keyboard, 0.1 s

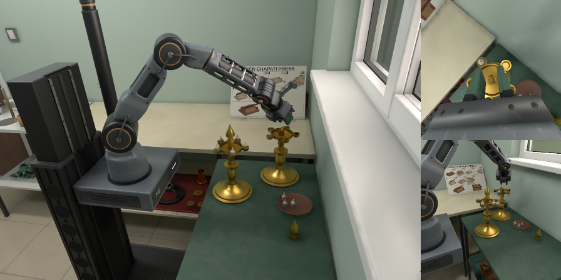R 256 483 1052, 52 75 41, 62 0 -78, 26. Base. Camera 757, -3 47 88, 100 6 0

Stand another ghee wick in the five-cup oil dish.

> a5 f6 s21 e2
